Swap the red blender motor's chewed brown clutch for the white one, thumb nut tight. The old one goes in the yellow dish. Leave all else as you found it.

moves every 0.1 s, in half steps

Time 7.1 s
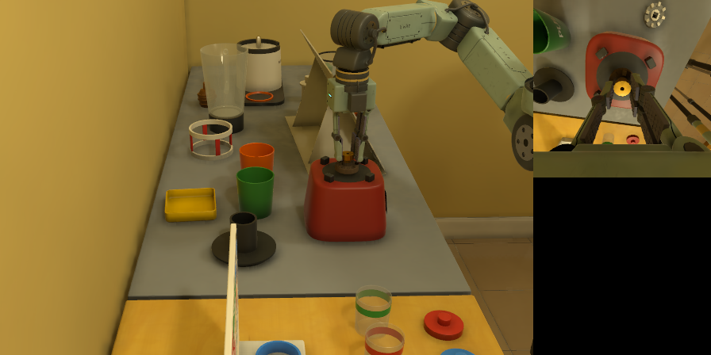C527 R537634546500600500598500521025e603584606

hold
hold
hold
hold
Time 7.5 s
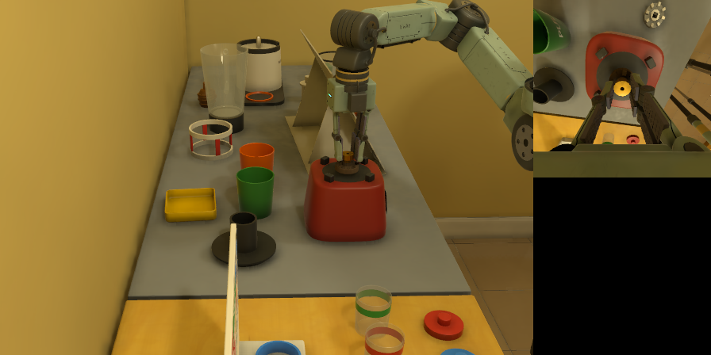C527 R537634546500600500598500521025e603584606

hold
R500500500500450500500
R500500500500400500500
R500500500500380500500
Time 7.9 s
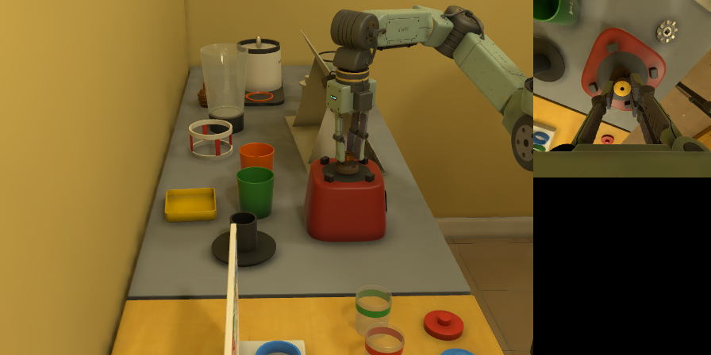C527 R537634546500600500579500562025e601589607

R500500500500376500500e488530507
R498500500500378500500e497510503
R498502500500378500500e500504502
R498502500500380500500e502498500
